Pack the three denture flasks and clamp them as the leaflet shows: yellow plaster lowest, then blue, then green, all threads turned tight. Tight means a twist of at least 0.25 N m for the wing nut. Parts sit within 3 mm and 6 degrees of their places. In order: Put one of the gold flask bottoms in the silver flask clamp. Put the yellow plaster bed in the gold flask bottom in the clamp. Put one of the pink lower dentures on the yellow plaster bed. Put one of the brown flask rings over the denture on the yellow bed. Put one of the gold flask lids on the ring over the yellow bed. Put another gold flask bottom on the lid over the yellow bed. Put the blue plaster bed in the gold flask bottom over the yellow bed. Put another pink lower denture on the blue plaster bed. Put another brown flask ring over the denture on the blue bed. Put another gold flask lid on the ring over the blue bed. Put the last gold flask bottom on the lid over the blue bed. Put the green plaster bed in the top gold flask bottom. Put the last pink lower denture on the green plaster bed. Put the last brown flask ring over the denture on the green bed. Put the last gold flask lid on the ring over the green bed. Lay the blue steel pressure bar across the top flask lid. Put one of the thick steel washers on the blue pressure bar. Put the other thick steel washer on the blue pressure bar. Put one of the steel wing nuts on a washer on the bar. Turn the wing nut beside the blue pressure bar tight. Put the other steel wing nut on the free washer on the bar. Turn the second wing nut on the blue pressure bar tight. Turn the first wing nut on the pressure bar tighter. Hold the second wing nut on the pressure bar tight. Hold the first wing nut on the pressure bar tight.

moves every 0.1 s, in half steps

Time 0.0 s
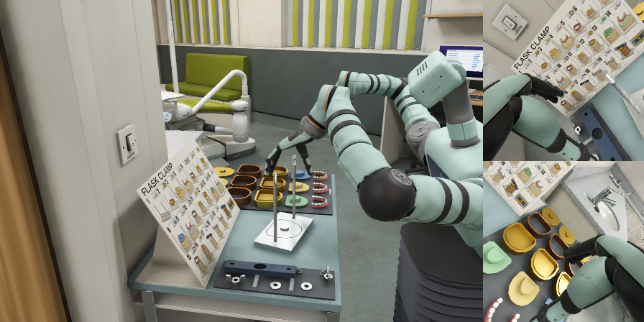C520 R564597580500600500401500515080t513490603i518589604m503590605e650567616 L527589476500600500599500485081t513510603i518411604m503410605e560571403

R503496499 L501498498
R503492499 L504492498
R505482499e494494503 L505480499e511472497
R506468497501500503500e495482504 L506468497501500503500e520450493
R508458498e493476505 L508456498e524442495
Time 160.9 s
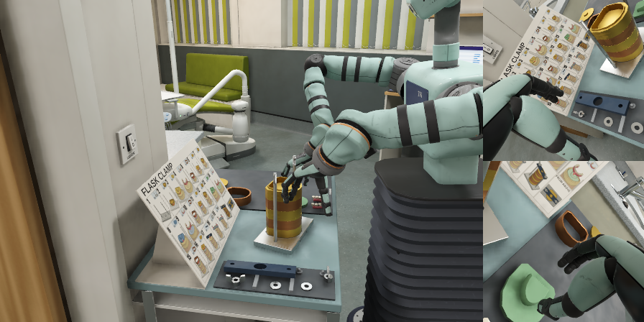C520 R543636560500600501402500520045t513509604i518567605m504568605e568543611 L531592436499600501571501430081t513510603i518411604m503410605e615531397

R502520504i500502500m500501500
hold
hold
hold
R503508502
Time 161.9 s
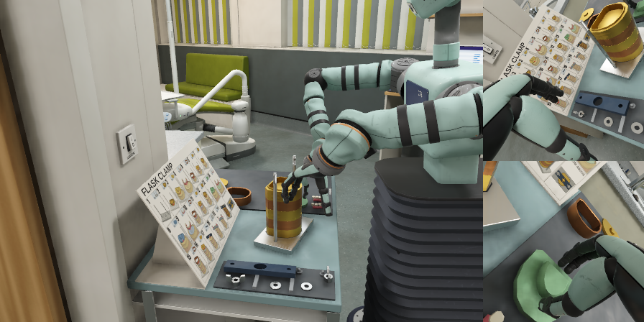C520 R543648560500600501402500520046t513510604i518569605m504568605e568555612 L531592436499600501571501430081t513510603i518411604m503410605e614531397

R502510501
hold
hold
Rt500503500i500497500m500497500
Rt500505500i500495500m500495500
Rt500505500i500495500
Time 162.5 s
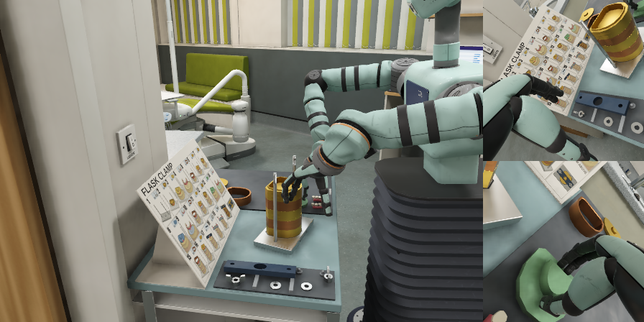C520 R543649560500600500402500520040t513513604i518565605m504565605e568556612 L531592436499600501571501430081t513510603i518411604m503410605e615531397

Rt500505500i500495500m500495500
Rt500504500i500495500m500495500
Rt500501500i500500501m499500500
Rt500506499i500496499m500498499
Rt501514497i500492498m500496498
Rt501519496i500488497m500493498
hold
Rt501519496i499487498m500493499
hold
Ri499487497
R502494501
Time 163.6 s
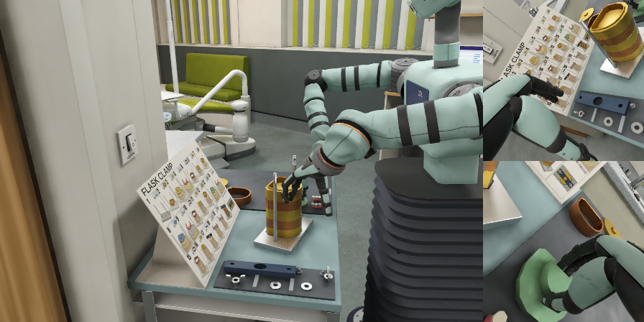C520 R543649560500600500402500520033t513516604i517562605m503562605e568556612 L531592436499600501571501430081t513510603i518411604m503410605e615531397

R502476501
R498456499
R487434490499504502500
R476416482500508500500e495436485
R466408471500510500500e493430475
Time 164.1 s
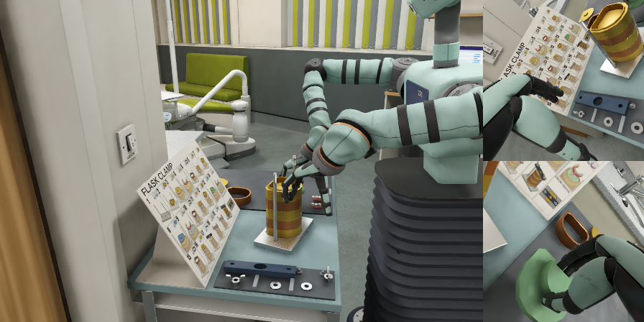C520 R539633557500600500403500524033t513516604i517561605m503562605e568546612 L532592436499600501571501430081t513510603i518411604m503410605e615531397

R460408465500510500500e496434467
R458408464500512500500
R459408463500512500500
R460412457500512500500
R460418449500512500500
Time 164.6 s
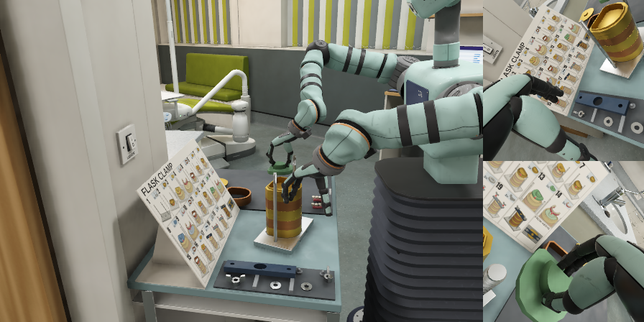C520 R527609546500600500406500535033t513516604i517561605m503562605e567529602 L531592436499600501571501430081t513510603i518411604m503410605e615531397

R461430436500512500500
R466444423502512501500
R484464412501512503500
R504482408499510502500
R525502415499508502500
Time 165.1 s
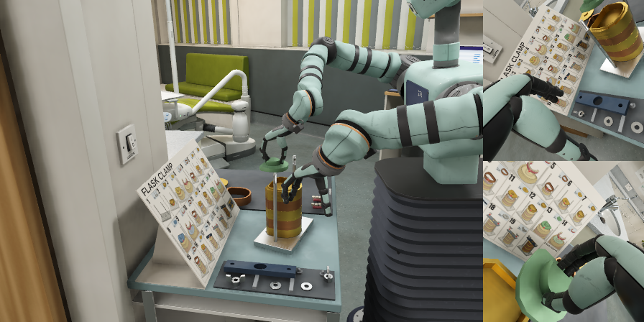C520 R522599522501600501411500545033t513516604i517561605m503562605e567526579 L531592436500600501571501430081t513510603i518411604m503410605e615531397

R537520427499506502500
R532526452
R521526475
R511516493
hold
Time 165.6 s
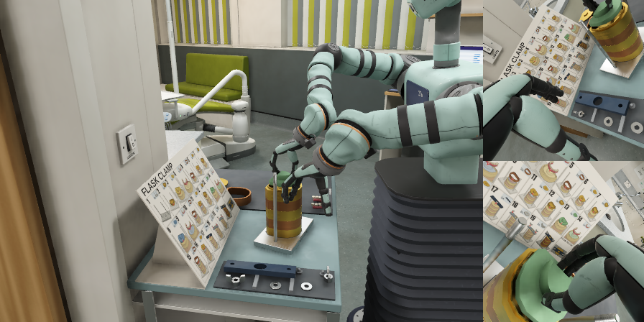C520 R527606513500600501412500547033t513516604i517561605m503562605e568530567 L531592436499600501571501429081t513510603i518411604m503410605e614531397

hold
hold
R502498501
R502500501
R501508503501498498500
R501514503
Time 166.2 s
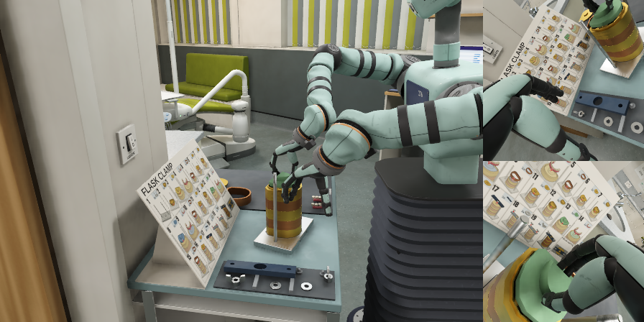C520 R527607513501600501411500546033t513516604i517561605m503562605e567531567 L532592436499600501571501430081t513510603i518411604m503410605e615531397

R501514503
R503514502
R503512502
R503510502
hold
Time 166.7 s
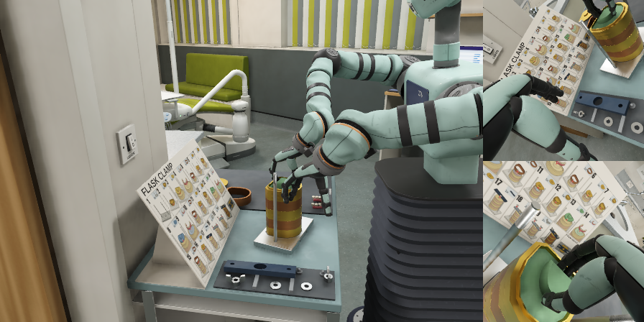C520 R527612513501600501411500546033t513516604i517561605m503562605e567534566 L531592436499600501571501430081t513510603i518411604m503410605e615531397

hold
R502498501t501515497i500491498m500495499
Rt500505499i500497499m500498499
Rt500499500i500501500m500501500
Rt500499500i500501500m500501500
Rt500498500i500502500m500502500
Rt500498500i500502500m500503500
Rt500496500i500504500m500504500
hold
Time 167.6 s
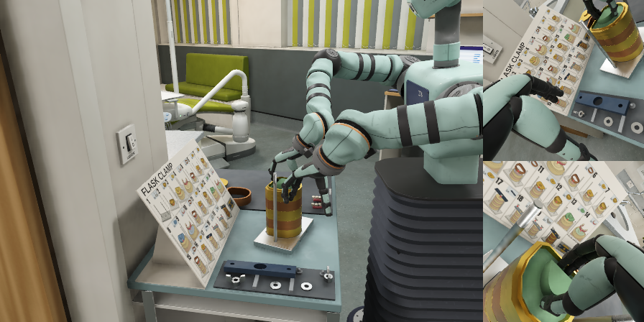C520 R527612513501600501411500546042t512512604i517566605m503566605e567534566 L531592436499600501571501430081t513510603i518411604m503410605e614531397

Rt500498500
hold
R502494504t501498500i500503500m501503500
R504478505t501493500i500508500m500508500
R507458508499498502500t500488500i500513500m500513500
R517438523500488500500t500486500i500514500m500514500
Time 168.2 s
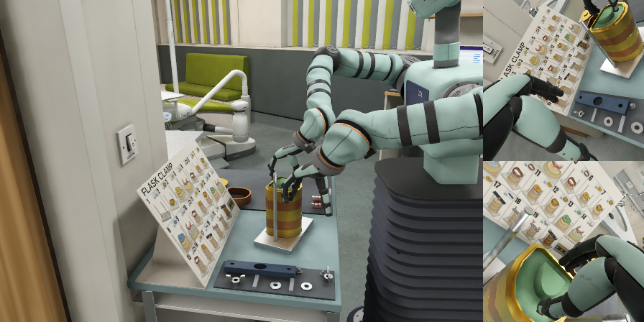C520 R528608513500600501411500546057t513505605i518574605m503574606e567531568 L531592436499600501571501430081t513510603i518411604m503410605e614531397

R528426539500476500500
R539428552500468500500
R547438564500466500500
R550464570501466498500
R551492571501466498500
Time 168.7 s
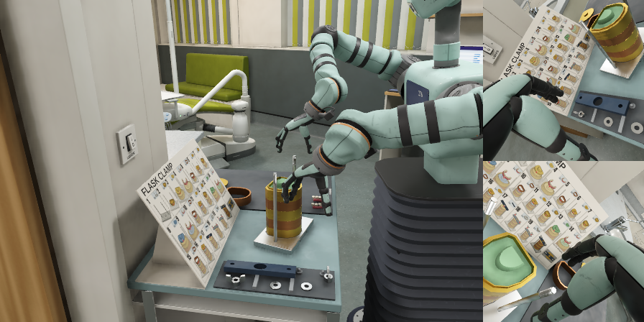C520 R538592528499600500402499518076t513495604i518584605m503584605e570517591 L532592436499600501571501430081t513510603i518411604m503410605e615531397

R551524568501466498500
R550552561501464498500
R548568553501464498500
R543576545501464498500
R540580539499464497500
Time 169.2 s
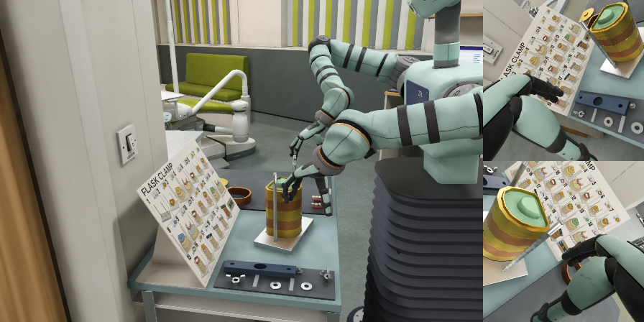C520 R550606543499600501401499484076t513495604i518584605m503584605e571528614 L531592436499600501571501430081t513510603i518411604m503410605e614531397

R540582535498464499500
R541584533500464500500
R539584532500466500500
R535584527498476499500
R530580524498486499500e515564522
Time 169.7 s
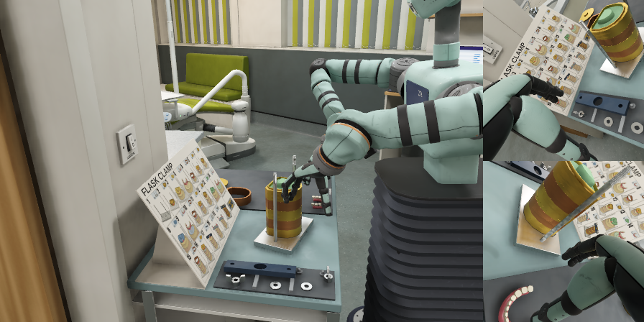C520 R561630551500600500411500454076t513495605i518584605m503584605e576550627 L532592436499600501571501430081t513510603i518411604m503410605e615531397

R521564516500492500500e508548509
R511544509e503536502
R505520503
R502504501
hold
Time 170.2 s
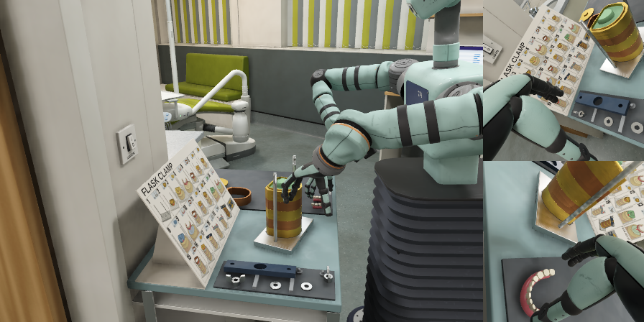C520 R563641553500600500413500451076t513495605i518584605m503584605e577558628 L531592436499600501571501430081t513510603i518411604m503410605e614532397

hold
R502508501
R502522501
R502532501499498502500
R502536501
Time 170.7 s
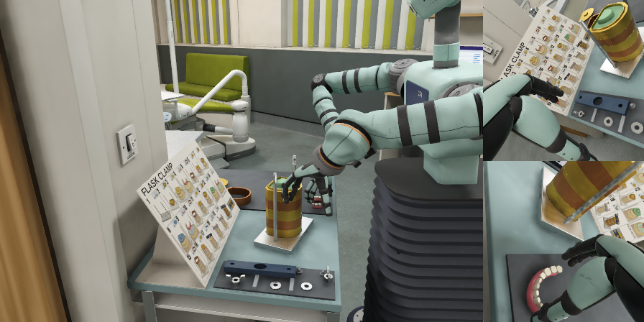C520 R563647553500600500413500451076t513495605i518584605m503584605e577562628 L531592436499600501571501430081t513510603i518411604m503410605e614532397

R502530501
R502520501
hold
R503500502
Rt500503500i500497500m500498500
Rt500505500i500495500m500495500
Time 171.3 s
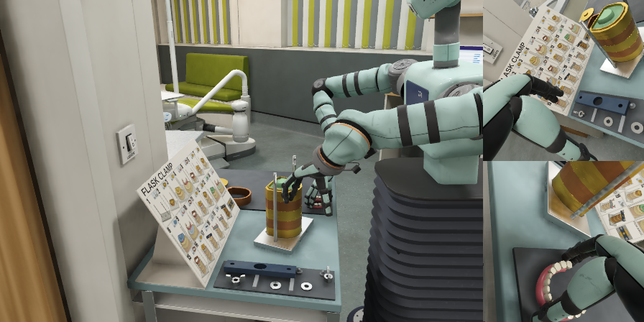C520 R563651553500600500413500451075t513495605i518583605m503584605e578567628 L531592436499600501571501430081t513510603i518411604m503410605e614532397

hold
Rt500504500i500496500m500495500
Rt500504500i500495500m500495500
Rt500505500m500495500
Rt500502500i500499500m500500499
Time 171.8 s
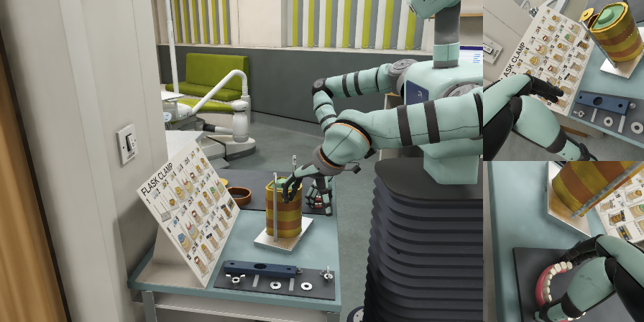C520 R563651553500600500413500451064t513500604i518577605m503577605e578567628 L531592436499600501571501430081t513510603i518411604m503410605e614532397

Rt500507501i500498501m500499500
Rt500512501i500494501m500498500
Rt500513500i500492500m500496500
Rm500495500
Rt500511500i499493500m501494500
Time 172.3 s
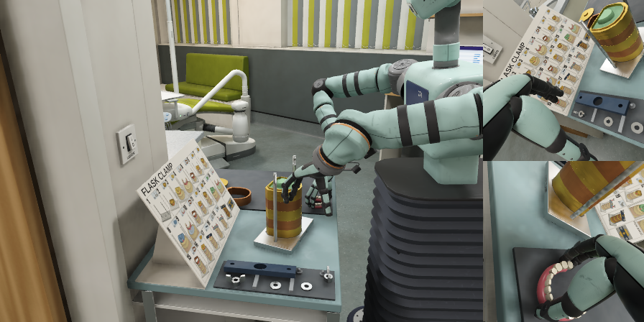C520 R563651553500600500413500451061t513503605i518576605m503578605e578567628 L531592436499600501571501430081t513510603i518411604m503410605e614532397

hold
hold
R500476500e493478496
R500454496500502500500e490462497
R498434480500504500500e485456487
R493420464500508500500e475450472
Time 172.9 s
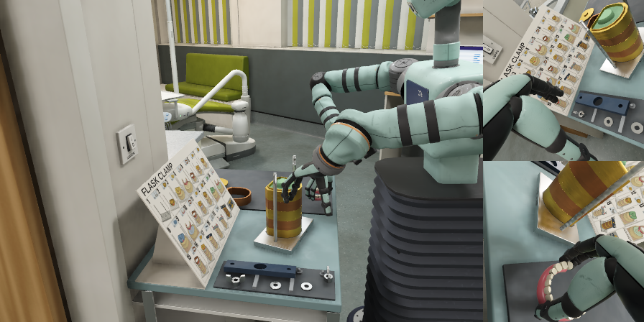C520 R562640550500600500412499453061t513503605i518575606m503578605e576560626 L532592436499600501571501430081t513510603i518411604m503410605e614531397

R489414447500510500500e469450454
R487416435500510500500e465450441
R486416432500512500500e467446433
R485418434500512500500e473442431
R480420431500512500500e479440428
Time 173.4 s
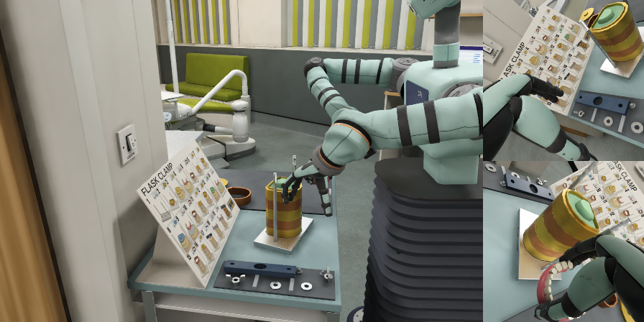C520 R558618532500600500407500463061t513503605i518575606m503578605e567545610 L531592436500600501571501430081t513510603i518411604m503410605e614532397

R475424430500512500500e485444429
R465428432499512502500e491450435
R455438430499512502500e495462433
R439450437499512502500
R426464448499510502500
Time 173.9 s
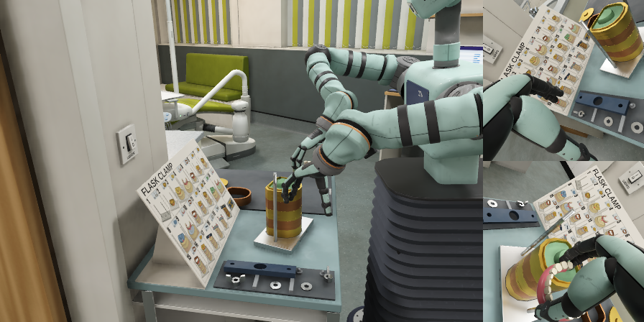C520 R544602513500600500403500474061t513503605i518575606m503578605e565533592 L532592436499600501571501430081t513510603i518411604m503410605e614531397

R418486467499508502500
R416508486t502511500i498494500
R438522499499502502500
R465526505
R485516505
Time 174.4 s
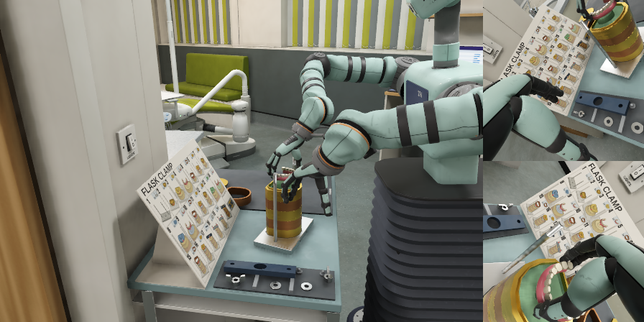C520 R528605510500600500403500477061t514503605i518576605m503577605e564539586 L531592436499600501571501430081t513510603i518411604m503410605e615531397

hold
R503500502499500502500t499511500
hold
R501498503499500502500
R501498503500500504500
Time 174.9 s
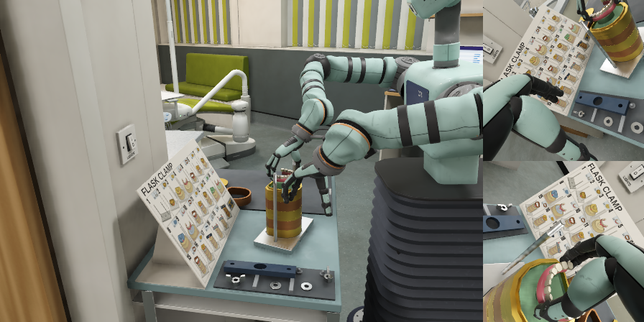C520 R528606510499600500403499477061t513503605i518576605m503577605e564540586 L531592436499600501571501430081t513510603i518411604m503410605e615531397

R502498501502500508500
R503498499504502509500
R503500499502502508500
R503506502501500505500
R503510502
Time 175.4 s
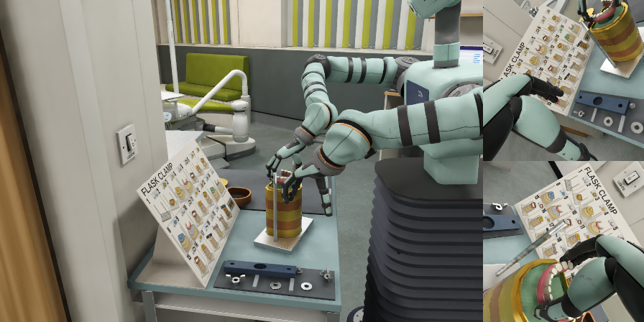C520 R528608509492600502403493478061t513503605i518576605m503577605e563540585 L532592436499600501571501430081t513510603i518411604m503410605e615531397

R502512501
R501512503
R502510504
R503508502
R503504502
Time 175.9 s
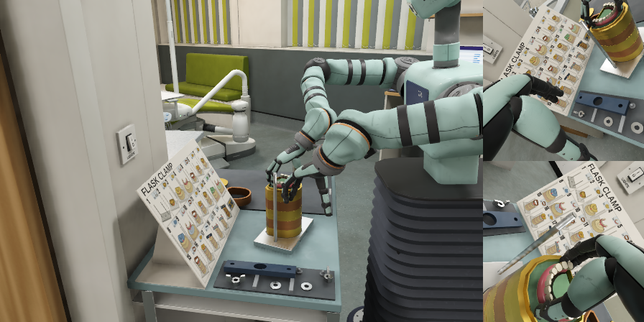C520 R528611509492600502403493478061t513503605i518576605m503577605e563543584 L531592436499600501571501430081t513510603i518411604m503410605e615531397

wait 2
Rt500506500i499497500m501497500
Rt500499500i500499500m500499500
Ri500501500m500501500
Rt500498500i500501500m500502500
Ri500501500
hold
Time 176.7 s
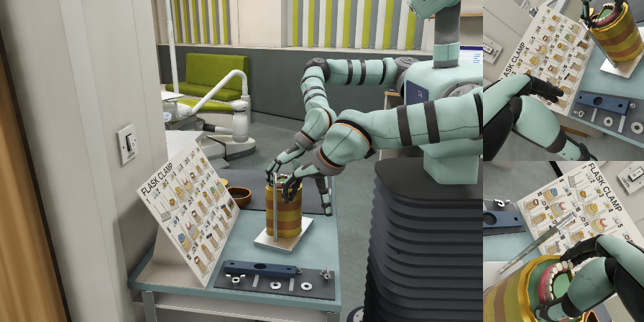C520 R527611509493600502403493478064t513502605i518578605m503580605e563543584 L531592436499600501571501430081t513510603i518411604m503410605e615531397

R502498501t500495500i499503500m500502500
R499496502t500494500m500503500
R499494502t500491500i499505500m500504500
R500492500t500491499m501502500
R502490501t500490498i500504500m501503500
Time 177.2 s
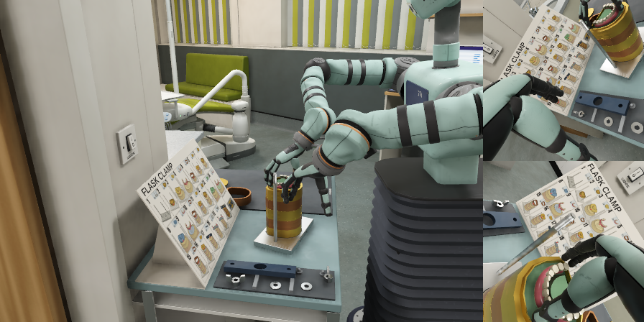C520 R527611509492600502403493478073t512497605i517583605m503584605e563543584 L531592436499600501571501430081t513510603i518411604m503410605e615531397

R506488501
R507480504t501487496i501505499m500506500
R498468508t500489496i501510496m500511497
R479462520500504500500t500489494i500514492m500514493
R455464539498508499500t502492495m500512493
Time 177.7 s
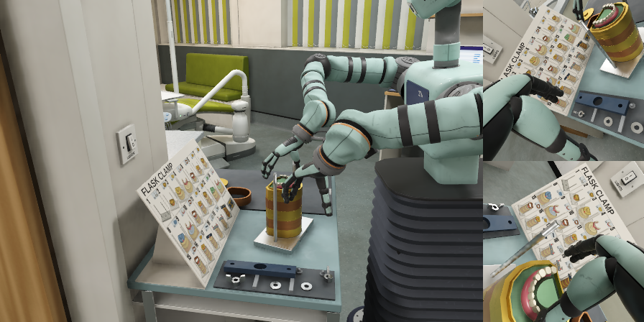C520 R525605511492600502403493479080t513482600i518593602m503594603e564539586 L532592436499600501571501430081t513510603i518411604m503410605e615531397

R439478557499512497500i500507495
R436498572499516497500e502502533
R444518581499518497500t499499499
R456534585499518497500t498500499
R464544588498520499500t498500499
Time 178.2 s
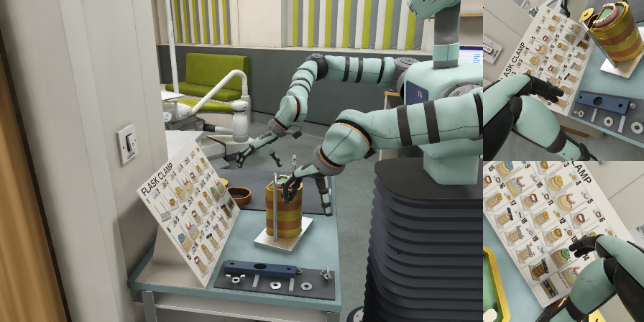C520 R509607530496600502400496493080t514478597i518600597m503602598e564541597 L531592436499600501571501430081t513510603i518411604m503410605e615531397

R466550587498520499500
R468552588498518496500
R468550588498518496500
R469552586498518499500e507532525
R470556584498518499500e506534517
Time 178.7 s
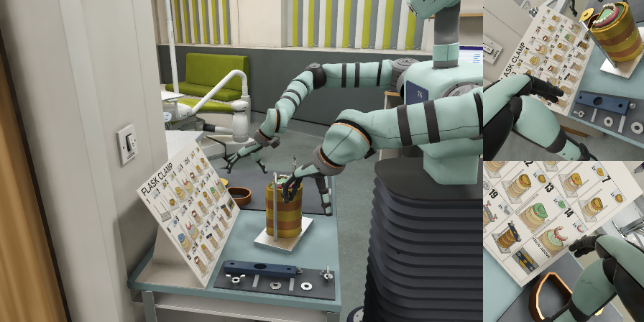C520 R499622554499600500401499512080t513478596i518600597m503602598e566550607 L531592436499600501571501430081t513510603i518411604m503410605e615531397

R471558578498516499500
R472562569500510500500
R479558553500506500500
R488546532
R497528514
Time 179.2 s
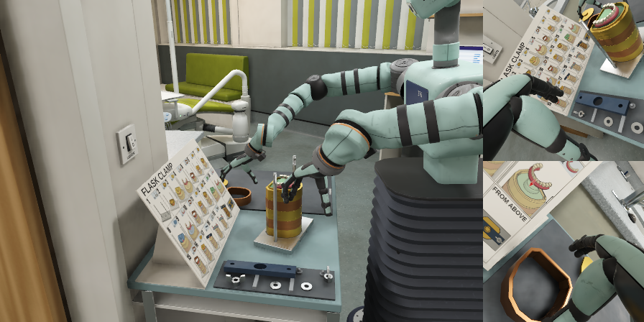C520 R492638571501600500402501521080t513478596i518600597m503602598e568561609 L531592436499600501571501430081t513510603i518411604m503410605e615531397

hold
R502498501
hold
hold
R503508502
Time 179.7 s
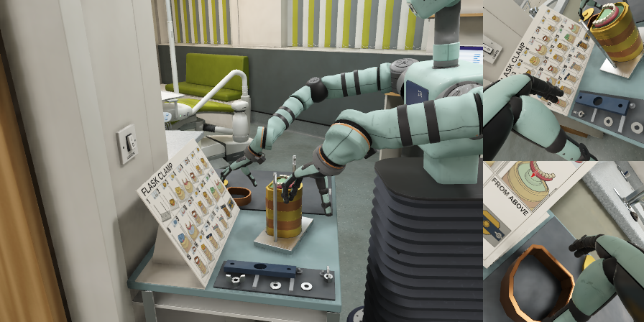C520 R492640571500600500402500520080t513478596i518600597m503602598e568563609 L531592436499600501571501430081t513510603i518411604m503410605e615531397

R502522501
R502530501
R502532501
R503528502
R503520502
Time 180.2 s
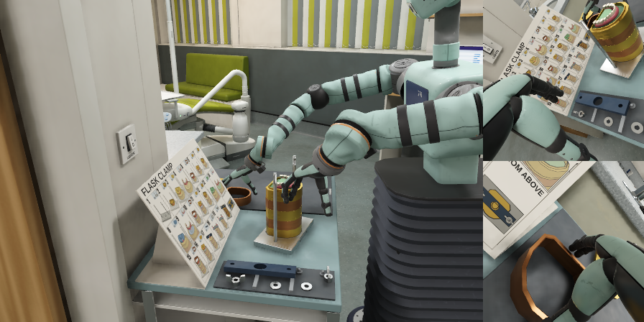C520 R492649571500600500402500520080t513478596i518600597m503602598e568569606 L531592436499600501571501430081t513510603i518411604m503410605e615531397

R502508501
hold
hold
Rt500501501i500499501m500497502
R503498502t500504503i500496503m500495503
Rm500495503
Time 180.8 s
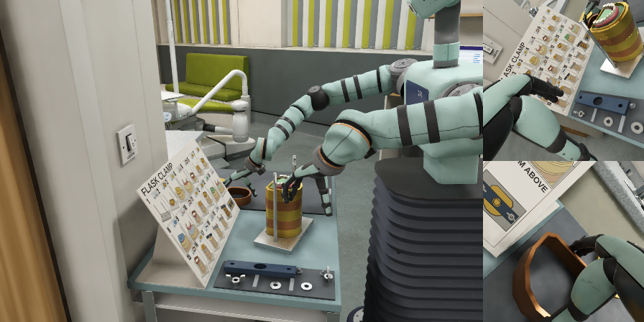C520 R492650571500600500402500520080t512480598i518599599m503598600e568570605 L531592436499600501571501430081t513510603i518411604m503410605e615531397

Rt500504502i500495503m500495503
Ri500499500m500495503
Rt500502501i500500499m500495503
Ri500501499m500501500
Rt500502501i500502499m500501499
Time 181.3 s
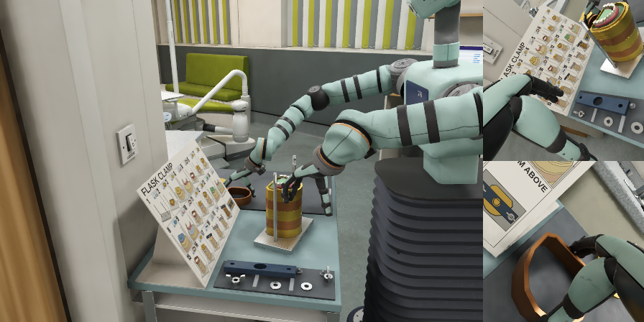C520 R492650571500600500402500520080t512484600i518598599m503595603e568570605 L531592436499600501571501430081t513510603i518411604m503410605e615531397

Rt500503502i500502499
Ri500502499
Rt500503502
Rt500505502
Rt500506502i500497502m500497501
